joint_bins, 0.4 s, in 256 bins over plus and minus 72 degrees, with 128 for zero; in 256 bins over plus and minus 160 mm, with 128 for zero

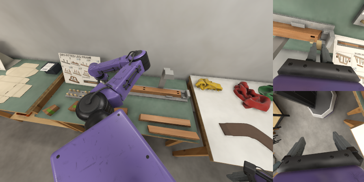R joints 137 65 35 127 86 101 -93, 324 -264 244, -38 4 -93, 88 34 -34, 94. L joints 95 15 -68 115 -85 80 62, 220 653 145, 25 24 -94, -69 72 0, 18. Torso joints 764. Base. Head 52 54. Camera 96 57 751, 36 46 -81, 79 -62 0

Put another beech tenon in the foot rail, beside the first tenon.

128 128 128 128 128 128 128 255 124 127 134 124 135 123 132 0 128 128 128 128 128 128
